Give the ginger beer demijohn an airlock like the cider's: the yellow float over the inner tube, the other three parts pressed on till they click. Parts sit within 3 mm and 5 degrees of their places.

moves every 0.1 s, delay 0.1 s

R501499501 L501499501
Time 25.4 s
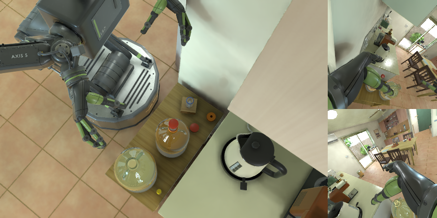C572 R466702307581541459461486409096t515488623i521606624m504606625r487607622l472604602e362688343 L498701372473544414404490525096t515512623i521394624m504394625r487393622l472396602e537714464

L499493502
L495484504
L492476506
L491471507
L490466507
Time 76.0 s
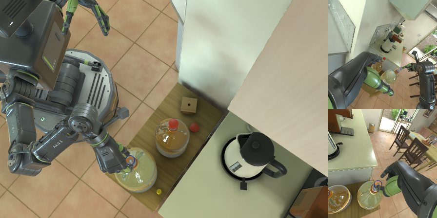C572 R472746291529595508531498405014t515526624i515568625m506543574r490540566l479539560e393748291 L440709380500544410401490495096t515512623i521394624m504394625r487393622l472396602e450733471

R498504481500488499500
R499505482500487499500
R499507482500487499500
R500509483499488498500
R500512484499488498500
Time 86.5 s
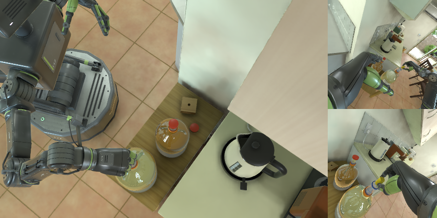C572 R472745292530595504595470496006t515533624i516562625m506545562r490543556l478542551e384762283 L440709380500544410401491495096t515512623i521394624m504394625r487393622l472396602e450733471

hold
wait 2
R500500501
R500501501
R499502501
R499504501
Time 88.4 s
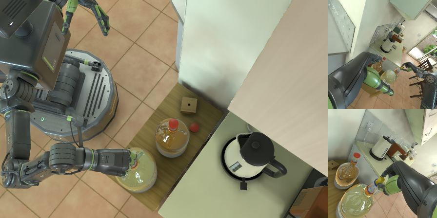C572 R472749292529596504596471496006t515533624i516563625m506545562r490543556l478542551e383764282 L440709379500544410401491495096t515512623i521394624m504394625r487393622l472396602e450733471

Rt500499500i500502500
Rt500496500i500503500
R500499501i500503500
Rt500496500i500502500
Rt500497500m500500501r500499501l500500501
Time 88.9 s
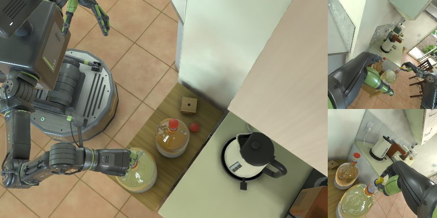C572 R472749292529596504596471496010t515530624i516566625m506545562r490543556l478542551e383764282 L440709380500544410401491495096t515512623i521394624m504394625r487393622l472396602e450733471

Rt500498500m500499505r500498504l500498504
Rt500498501m500498507r500499503l500499503
Rm500498508r500499506l501498505
Rm500500505l500500503
Rm500501505r500500504l500500503
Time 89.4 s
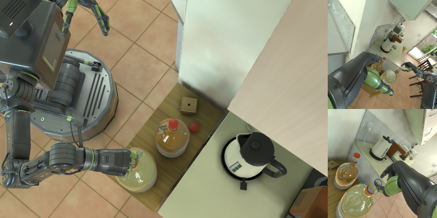C572 R472749292529595504596471496014t515526624i516568626m506543569r490541560l478540555e383764282 L440709379500544410401491495096t515512623i521394624m504394625r487393622l472396602e450733471

Rm500500502r500500502l500500502
Rm500500502r500500502
Ri499500500
R500497502500500501500t500492500i499507500r500500501l501500501
R502491507499500502500t500486500i499514500r500499501
R506489513498500502500
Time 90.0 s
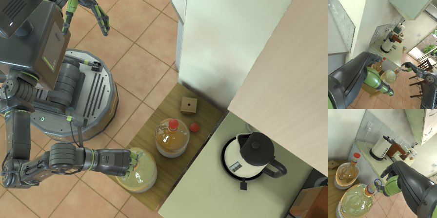C572 R472749292529596504596471496016t515525625i515569626m507543574r490541565l478540558e383763282 L440709379500544410401491495096t515512623i521394624m504394625r487393622l472396602e450733471

R514497521497501502500i500507500l500499501
R522505527497501503500
R527509533496501504500
R529509537495502504500l501500500
R532511541495502505500
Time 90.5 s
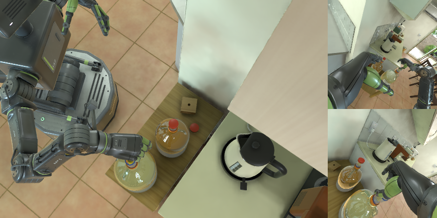C572 R481749304524597499597476496035t515513625i515581626m507543574r490540566l478539560e394759287 L440709379500544410401491495096t515512623i521394624m504394625r487393622l472396602e450733471

R534514542494502505500e533488522
R534517541494502504500e532489524
R532518539494503504500
R528520535495503504500
R525521530495502503500
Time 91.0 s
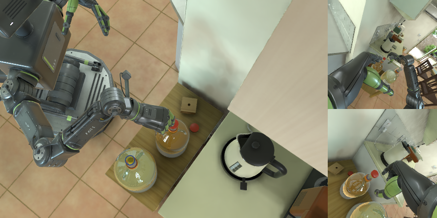C572 R497756323515598489599484494035t515512625i515581626m507543574r490540566l479539560e412754300 L440709380500544410401490495096t515512623i521394624m504394625r487393622l472396602e450733471

R525523527495502503500
R525527526495502503500
R526533525495503503500
R526539523495504503500e523509526
R525543519495504504500e520510526
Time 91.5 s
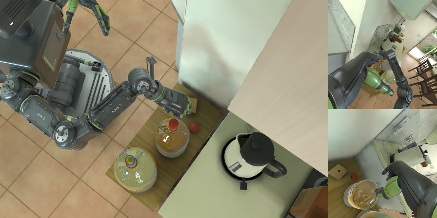C572 R513772340507597478599491490035t515512625i515581626m507543574r490540566l479539560e426756313 L440709380500544410401490495096t515512623i521394624m504394625r487393622l472396602e450733471

R523545515495503503500
R520548511496503503500
R518549507496503503500
R516550503495503502500
R514550500496503502500
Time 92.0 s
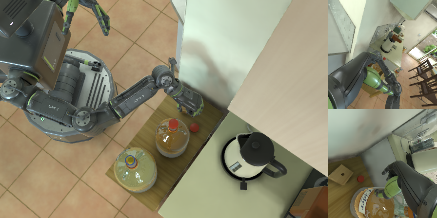C572 R525799347498595470599497484035t515512625i515581626m507543574r490540566l479539560e436765327 L440709380500544410401490495096t515512623i521394624m504394625r487393622l472396602e450733471

R512549497496503502500
R509546494496502502500
R506540493496502501500e505518512
R504532493497502501500
R503525495498501501500
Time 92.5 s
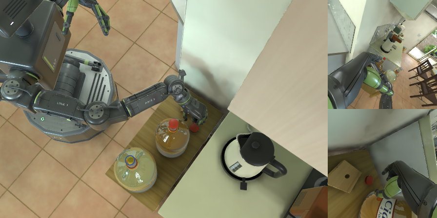C572 R531825344492592463598500479035t515512625i515581626m507543574r490540566l479539560e441778336 L440709380500544410401490495096t515512623i521394624m504394625r487393622l472396602e450733471

R502518496
R500509498499500500500
hold
hold
hold
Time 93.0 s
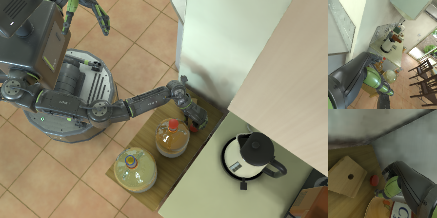C572 R532833342490591460598501478035t515512625i515581626m507543574r490540566l479539560e442782339 L440709380500543410401490495096t515512623i521394624m504394625r487393622l472396602e450733471

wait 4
R500505499500500499500
R501511499
R500512500
R500509500500500499500
R500505500
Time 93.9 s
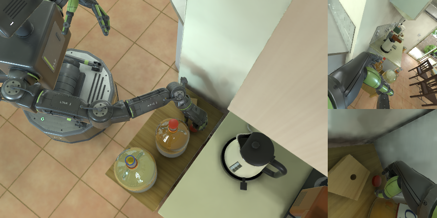C572 R532837342491591460597500478035t515512625i515581626m507543574r490540566l479539560e442784339 L440709380500543410401490495096t515512623i521394624m504394625r487393622l472396602e450733471

hold
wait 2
R499499500
R499501500500500501500
R499503500
R499503501
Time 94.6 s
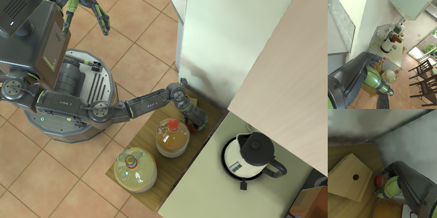C572 R532839342491591460597500478035t515512625i515581626m507543574r490540566l479539560e442785339 L440709380500543410401490495096t515512623i521394624m504394625r487393622l472396602e450733471

R499503501
R499499500
hold
Ri501500500
hold
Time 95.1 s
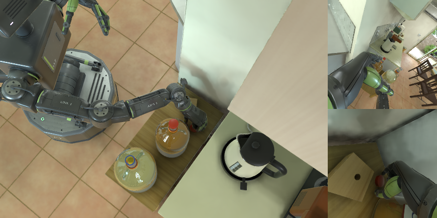C572 R532840342491591460597500478035t515512625i514581626m507543574r490540566l479539560e442786339 L440709380500543410401490495096t515512623i521394624m504394625r487393622l472396602e450733471

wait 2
Rt500505500i500495500
R500498501
hold
R499498500t500504500i500494500
Rt500504500i500494500
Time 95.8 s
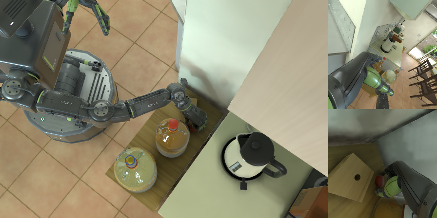C572 R533840342491591460597500478028t515517625i515577626m507543574r490540566l479539560e442786340 L440709380500543410401490495096t515512623i521394624m504394625r487393622l472396602e450733471

Rt500504500i500494500
Rt500505500i500494500
Rt500501500i500498500
Rt501508498i501492498m500500499r500500499l500500499
Rt501514497i502486497m500500497r500500497l500500497
Rt501518495i502482495
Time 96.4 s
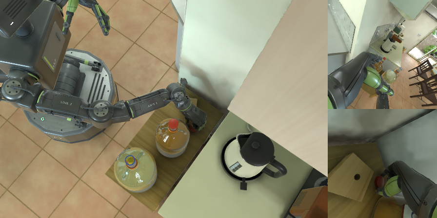C572 R532840342491591460597500478022t515520625i515571626m507543574r490540566l479539559e442786339 L440709380500543410401490495096t515512623i521394624m504394625r487393622l472396602e450733471

Rm500500497r500500497l501501497
Rt501518496i502482495m500500497r500500497
Rm500500497l501501498
Rm500500497r500500497l500500498
R500496500
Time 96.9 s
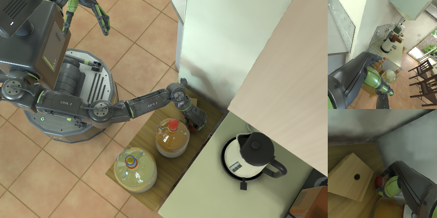C572 R532840342491591460597500478020t515521624i514570625m507544569r490540561l479540555e442786339 L440709380500543410401490495096t515512623i521394624m504394625r487393622l472396602e450733471

R500486500m500500497r500501497l500500498
R501475500500499500500
R503466498500497499500m500500497r500501498l500501498
R505461497500495499500
R505454496500495499500
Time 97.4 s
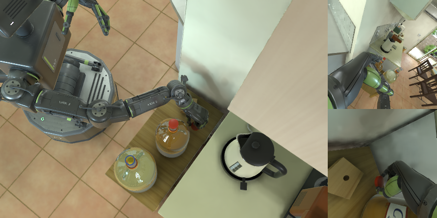C572 R534828342493591460598499481020t515521624i514570625m507544564r490541557l478541552e442781338 L440709380500543410401490495096t515512623i521394624m504394625r487393622l472396602e450733471

R505449495500495499500m500501499r500501499l500501499
R503446493500494499500
R500446490500494499500e496473495
R497447487499494499500r499502499e494472493
R495447483499494499500
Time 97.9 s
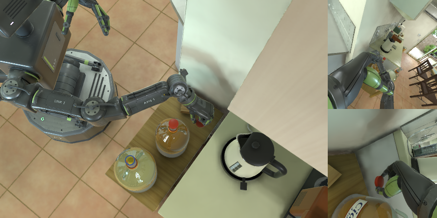C572 R536801338499591459600498492021t515521624i514570625m507545563r490542556l478542551e441769336 L440709380500543410401490495096t515512623i521394624m504394625r487393622l472396602e450732471

R492449480500494499500
R490450477500495499500
R487453474499495499500
R483456473499495500500
R478460472500494500500
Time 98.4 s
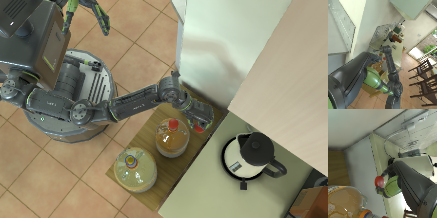C572 R532776327504591459600496501021t515521624i514570625m507545563r489543556l478542551e435756330 L440709380500543410401490495096t515512623i521394624m504394625r487393622l472396602e450733471

R473463472500494500500
R468466472500495501500e477486471
R464469474500495502500e474487471
R460473474500495502500
R457477475501495502500
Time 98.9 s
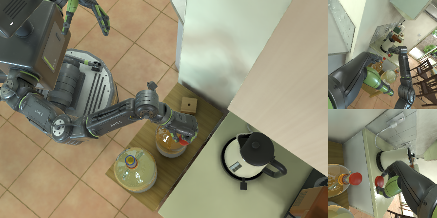C572 R514756310508591459599497513021t515521624i514570625m507545563r489543556l478542551e424749315 L440709380500543410401490495096t515512623i521394624m504394625r487393622l472396602e450733471

R455480476501495501500
R455482477500496501500
R456487478500496502500
R459492481500496502500
R463495484500497501500
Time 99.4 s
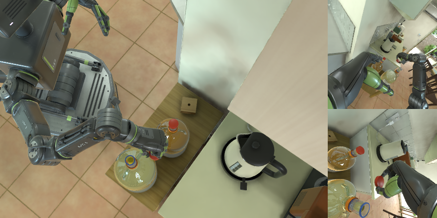C572 R490747296510591460598499522021t515521624i514570625m507545563r489543556l478542551e408749299 L440709379500544410401490495096t515512623i521394624m504394625r487393622l472396602e450733471

R468498487501498501500e475505484
R475500490501498501500
R482501493500498501500
R491500497
hold
